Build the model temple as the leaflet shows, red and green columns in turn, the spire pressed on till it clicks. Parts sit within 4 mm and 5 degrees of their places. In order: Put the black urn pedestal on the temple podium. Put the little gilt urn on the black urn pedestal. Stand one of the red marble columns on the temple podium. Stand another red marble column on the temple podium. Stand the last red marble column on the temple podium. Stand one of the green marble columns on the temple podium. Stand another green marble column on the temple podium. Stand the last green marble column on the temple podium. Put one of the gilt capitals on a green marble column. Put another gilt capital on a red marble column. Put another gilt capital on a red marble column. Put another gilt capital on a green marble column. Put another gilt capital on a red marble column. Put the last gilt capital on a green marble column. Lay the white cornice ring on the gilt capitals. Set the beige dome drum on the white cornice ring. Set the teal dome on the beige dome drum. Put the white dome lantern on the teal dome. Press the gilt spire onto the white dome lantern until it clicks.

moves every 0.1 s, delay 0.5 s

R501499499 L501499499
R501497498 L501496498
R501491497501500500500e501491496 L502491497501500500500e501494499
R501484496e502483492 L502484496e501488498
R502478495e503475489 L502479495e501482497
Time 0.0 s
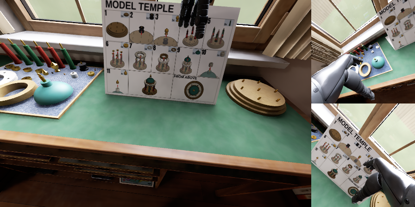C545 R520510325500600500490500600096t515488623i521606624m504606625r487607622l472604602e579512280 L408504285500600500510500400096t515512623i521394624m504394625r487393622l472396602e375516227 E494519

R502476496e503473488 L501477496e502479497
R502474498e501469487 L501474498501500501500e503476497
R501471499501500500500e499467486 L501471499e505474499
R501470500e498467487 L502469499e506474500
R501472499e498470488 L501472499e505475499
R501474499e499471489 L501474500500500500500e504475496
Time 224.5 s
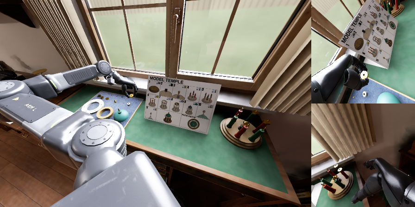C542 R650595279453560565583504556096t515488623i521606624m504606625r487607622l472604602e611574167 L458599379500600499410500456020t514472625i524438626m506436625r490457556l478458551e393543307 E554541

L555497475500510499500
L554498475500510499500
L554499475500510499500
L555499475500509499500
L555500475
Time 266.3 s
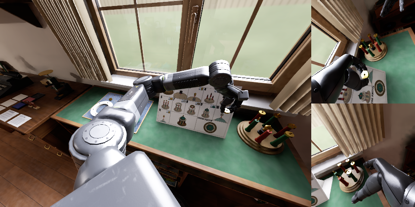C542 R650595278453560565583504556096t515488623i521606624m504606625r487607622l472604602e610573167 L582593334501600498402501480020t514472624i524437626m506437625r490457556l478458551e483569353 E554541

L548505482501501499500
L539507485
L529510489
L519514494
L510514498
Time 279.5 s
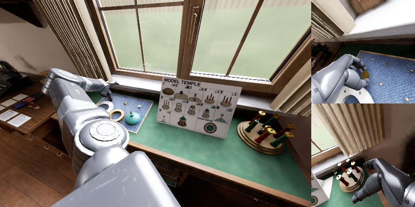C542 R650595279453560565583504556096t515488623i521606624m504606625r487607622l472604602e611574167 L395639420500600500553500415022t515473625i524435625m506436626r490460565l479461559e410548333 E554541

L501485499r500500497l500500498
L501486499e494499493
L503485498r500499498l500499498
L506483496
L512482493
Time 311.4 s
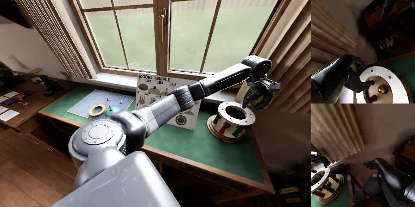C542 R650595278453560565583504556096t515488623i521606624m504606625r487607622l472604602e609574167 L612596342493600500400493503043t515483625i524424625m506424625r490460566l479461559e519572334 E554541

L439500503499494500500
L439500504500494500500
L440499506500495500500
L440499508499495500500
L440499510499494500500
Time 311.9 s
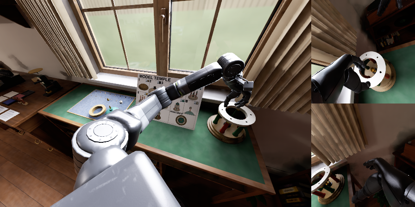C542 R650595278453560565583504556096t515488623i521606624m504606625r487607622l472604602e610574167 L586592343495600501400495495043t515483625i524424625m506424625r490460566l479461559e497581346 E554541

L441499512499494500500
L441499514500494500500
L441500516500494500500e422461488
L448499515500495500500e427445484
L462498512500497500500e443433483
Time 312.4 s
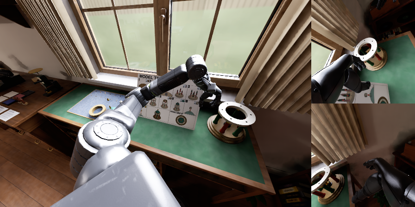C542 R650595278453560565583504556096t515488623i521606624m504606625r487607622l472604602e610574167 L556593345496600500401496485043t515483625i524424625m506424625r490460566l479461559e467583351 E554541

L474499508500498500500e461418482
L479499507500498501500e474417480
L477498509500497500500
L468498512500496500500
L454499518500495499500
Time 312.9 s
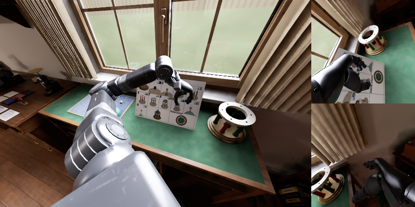C542 R650595279453560565583504556096t515488623i521606624m504606625r487607622l472604602e611574167 L528593353497600500403497475043t515483625i524424625m506424625r490460566l479461559e431568347 E554541

L445499522500494499500
L443499522500494499500
L444499522500494499500
L445500522500494500500
L445501521500494500500
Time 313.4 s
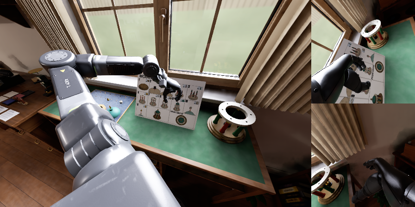C542 R650595279453560565583504556096t515488623i521606624m504606625r487607622l472604602e610574167 L514593358497600500404497471043t515483625i524424625m506424625r490460566l479461559e416532336 E554541

L445501520500494500500
L445503520500494500500
L445505520500494500500
L446507519500493500500
L445509518500489500500
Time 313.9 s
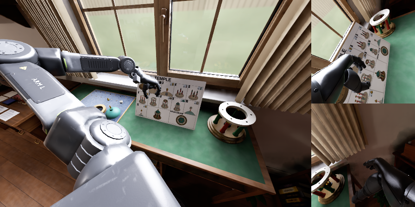C542 R650595279453560565583504556096t515488623i521606624m504606625r487607622l472604602e611574167 L486592369499600500408499461043t515483625i524424625m506424625r490460566l479461559e404523317 E554541

L445511517500485501500e494501487
L445513516500482501500e496499489
L446515515500480501500e496500491
L447518514500480501500e496503493
L447519513501480501500e497504496
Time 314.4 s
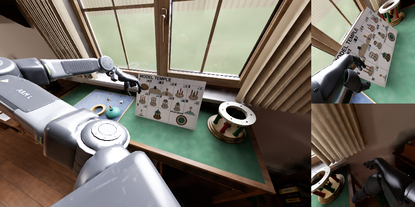C542 R650595279453560565583504556096t515488623i521606624m504606625r487607622l472604602e611574167 L458595380501600500413500451043t515483625i524424625m506424625r490460566l479461559e396528307 E554541

L448521512501480500500e498506498
L448522512500479500500
L448523512500479501500
L449523511500480501500
L449524511500480501500
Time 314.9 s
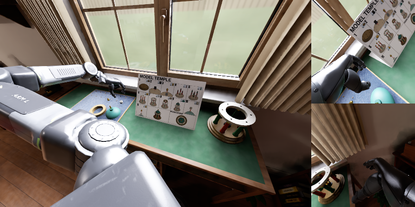C542 R650595279453560565583504556096t515488623i521606624m504606625r487607622l472604602e611574167 L430603388500600499432500427043t515483625i524424625m506424625r490460566l479461559e394530302 E554541

L453525511500484501500
L458526510501490501500
L471525507501495501500
L483522504
L494514501500500501500
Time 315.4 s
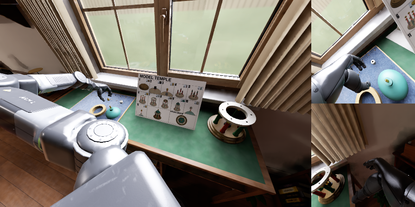C542 R650595279453560565583504556096t515488623i521606624m504606625r487607622l472604602e611574167 L403614394501600500462500407043t515483625i524424625m506424625r490460566l479461559e393534302 E554541

hold
L501500500
hold
hold
hold
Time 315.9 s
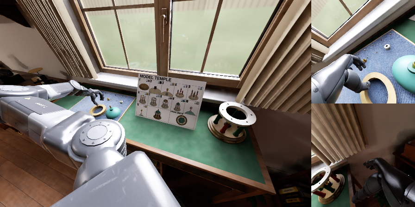C542 R650595279453560565583504556096t515488623i521606624m504606625r487607622l472604602e611574167 L385628398501600500479500402043t515483625i524424625m506424625r490460566l479461559e393547307 E554541

hold
L503498499
hold
hold
hold
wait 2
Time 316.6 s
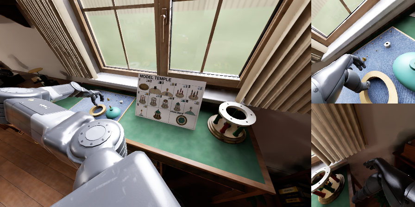C542 R650595278453560565583504556096t515488623i521606624m504606625r487607622l472604602e611574167 L384630399500600500478500402043t515483625i524424625m506424625r490460566l479461559e393549307 E554541

hold
L503508500t500494500i500505500m500505500
L503516500
L503518500i500505500m500505500
L501514500t500495500i500505500m500505500
L502508500t500495500i500505500m500505500
Lt500495500i500505500m500505500
Lt500495500i500505500m500505500
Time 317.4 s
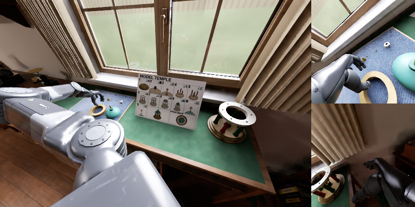C542 R650595279453560565583504556096t515488623i521606624m504606625r487607622l472604602e611574167 L385631399500600500478500402042t515482625i524425625m506425625r490460566l479461559e393549308 E554541

Lt500495500i500505500m500505500
Lt500495500i500505500m500505500
Lt500495500i499505500m500505500
Lt499494500i499506500m500505500
Lt500496498i499502499m500501499
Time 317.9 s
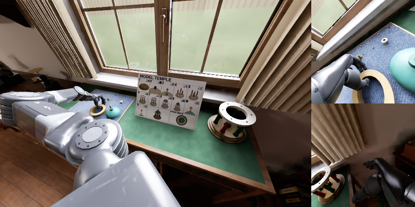C542 R650595279453560565583504556096t515488623i521606624m504606625r487607622l472604602e611574167 L385637399500600500478500402025t515473625i524434625m506434625r490460566l479461559e393553309 E554541

Lt501489496i499505498m500504498r500500498l500500498
L500499499t502482493i499508496m500507496r500500497
L500496499t502481493i499509496m500508496l501500497
L501492499t501482494i498509497m499509496r500500497
L501487499r500500497l501499497e500489499
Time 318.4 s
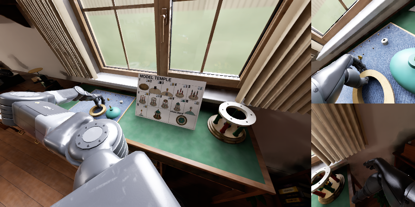C542 R650595279453560565583504556096t515488623i521606624m504606625r487607622l472604602e611574167 L385637399500600500478500402013t515468625i524440626m506440626r490460566l479461559e393553309 E554541

L501485500
L501485500m500507497r500500497l500500498
L502487500t501481493l500500498
Lr500499497l500500498
hold
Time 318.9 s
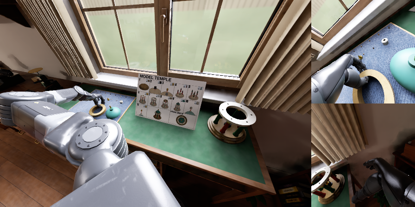C542 R650595278453560565583504556096t515488623i521606624m504606625r487607622l472604602e611574167 L385636398500600500478500402011t516466624i524440625m506441625r490460563l479461557e393552308 E554541

L500498500
Lr499499499l500499499
hold
L502491499
L503479499r500499499l500499499
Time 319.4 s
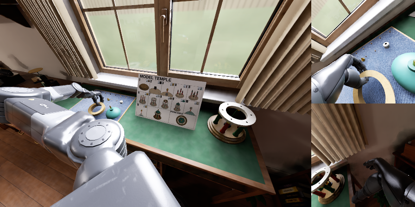C542 R650595279453560565583504556096t515488623i521606624m504606625r487607622l472604602e611574167 L385631399500600500478500402011t515467624i523441625m506441624r491460559l479460553e393548308 E554541

L509465498
L520455496499500501500
L533454494499504501500
L543461493499510501500e505467492
L550470492499516500500e504478494
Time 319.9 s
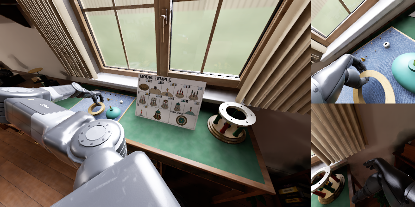C542 R650595279453560565583504556096t515488623i521606624m504606625r487607622l472604602e611574167 L385630399500600500478500402011t515467624i523441625m506441624r490458557l479459552e393548307 E554541

L555477491499519500500
L556481490499520500500
L557482490499521500500
L557482489499521500500
L558483488499520500500
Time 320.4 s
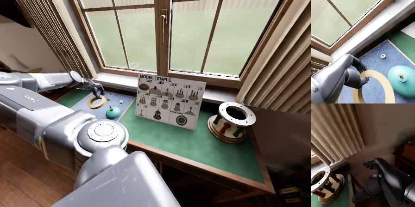C542 R651595279453560565583504556096t515488623i521606624m504606625r487607622l472604602e611574167 L397611397498600500472499404011t515467624i523441625m506441624r490458556l478458551e394532303 E554541

L557485487499520501500e506495509
L556486486499520500500e506497511
L556488484499521500500e506500513
L557489483499521500500e506502515
L557491481499521500500e508503518
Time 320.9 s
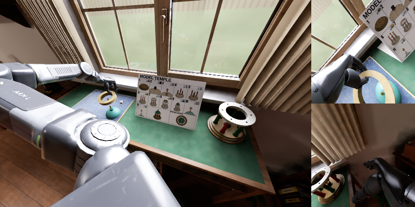C542 R650595279453560565583504556096t515488623i521606624m504606625r487607622l472604602e611574167 L425601392498600499441498419011t515467624i523441625m506441624r490458556l478458551e395527303 E554541

L556492480498520500500
L555493478498519501500
L555494477499517501500
L555496475499513500500
L554497474499507500500
